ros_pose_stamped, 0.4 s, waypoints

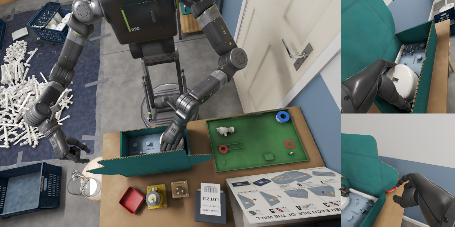R 569 -284 1060, 15 59 -79, 98 3 20, 5, tips 15 38 124, 21 80 126, 5 36 72, -9 33 67, -20 34 62. L 521 42 920, 5 -5 -100, -71 70 -7, 96, tips 14 16 122, 21 -109 123, 4 -106 125, -12 -103 122, -28 -100 105. Base. Camera 790 110 1776, -43 -6 -90, 10 99 -11
right_pose: {position: {x: 0.5693, y: -0.2836, z: 1.0602}, orientation: {x: -0.637, y: -0.701, z: -0.283, w: 0.151}}
right_gripper: {position: 0.0047}
right_thumb: {thumb_x: 0.0152, thumb_y: 0.0380, thumb_z: 0.1244}
right_index: {index_x: 0.0214, index_y: 0.0797, index_z: 0.1257}
right_middle: {middle_x: 0.0053, middle_y: 0.0356, middle_z: 0.0722}
right_ring: {ring_x: -0.0093, ring_y: 0.0328, ring_z: 0.0670}
right_little: {little_x: -0.0196, little_y: 0.0335, little_z: 0.0625}
left_pose: {position: {x: 0.5215, y: 0.0415, z: 0.9202}, orientation: {x: -0.388, y: 0.921, z: -0.031, w: 0.016}}
left_gripper: {position: 0.0960}
left_thumb: {thumb_x: 0.0145, thumb_y: 0.0155, thumb_z: 0.1216}
left_index: {index_x: 0.0211, index_y: -0.1086, index_z: 0.1231}
left_middle: {middle_x: 0.0038, middle_y: -0.1060, middle_z: 0.1254}
left_ring: {ring_x: -0.0121, ring_y: -0.1027, ring_z: 0.1217}
left_little: {little_x: -0.0281, little_y: -0.1003, little_z: 0.1045}
base: {forward: 0.0000, left: 0.0000, turn_left: 0.000}

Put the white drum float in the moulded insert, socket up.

right_pose: {position: {x: 0.5694, y: -0.2841, z: 1.0601}, orientation: {x: -0.638, y: -0.700, z: -0.282, w: 0.150}}
right_thumb: {thumb_x: 0.0152, thumb_y: 0.0382, thumb_z: 0.1243}
right_index: {index_x: 0.0215, index_y: 0.0796, index_z: 0.1263}
right_middle: {middle_x: 0.0053, middle_y: 0.0353, middle_z: 0.0725}
right_ring: {ring_x: -0.0088, ring_y: 0.0323, ring_z: 0.0679}
right_little: {little_x: -0.0182, little_y: 0.0335, little_z: 0.0627}
left_pose: {position: {x: 0.5210, y: 0.0417, z: 0.9114}, orientation: {x: -0.388, y: 0.921, z: -0.031, w: 0.016}}
left_gripper: {position: 0.0934}
left_thumb: {thumb_x: 0.0124, thumb_y: 0.0021, thumb_z: 0.1247}
left_index: {index_x: 0.0199, index_y: -0.0957, index_z: 0.1276}
left_middle: {middle_x: 0.0046, middle_y: -0.0982, middle_z: 0.1263}
left_ring: {ring_x: -0.0121, ring_y: -0.0975, ring_z: 0.1224}
left_little: {little_x: -0.0281, little_y: -0.1003, little_z: 0.1047}
base: {forward: 0.0000, left: 0.0001, turn_left: 0.000}
